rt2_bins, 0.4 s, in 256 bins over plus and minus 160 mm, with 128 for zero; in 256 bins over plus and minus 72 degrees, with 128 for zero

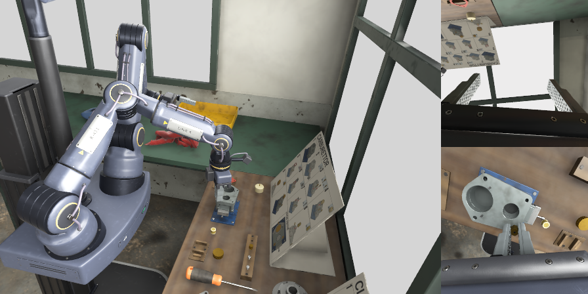R 431 113 93, 0 0 -100, 44 -90 0, 11. L 218 477 230, 98 1 -18, 2 98 18, 110. Base. Camera 564 -691 757, -14 85 -50, 98 20 5

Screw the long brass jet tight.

0 128 128 128 128 128 128 199 128 128 128 128 128 128 0 128 128 128
